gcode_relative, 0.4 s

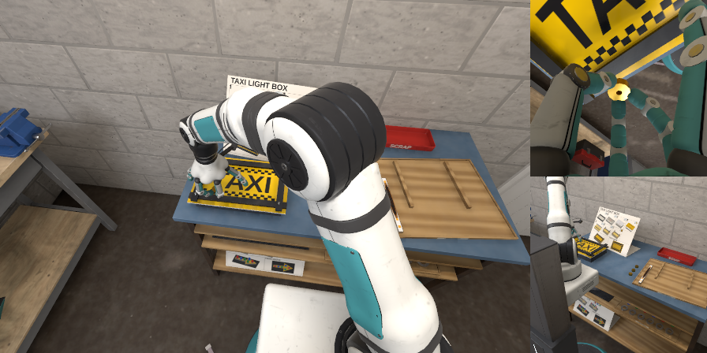R 445 416 127, 0 0 -100, -100 -3 0, 21, tips 0 -17 145, 89 -29 145, 11 15 145, -11 15 146, -89 -29 145. Base. Head 8 53. Camera 15 200 796, 59 8 -80, 14 -99 0

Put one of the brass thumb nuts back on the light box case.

G91 G1 X0.2 Y47.2 Z1.2 A0.0 B0.2 C22.1 S5.6
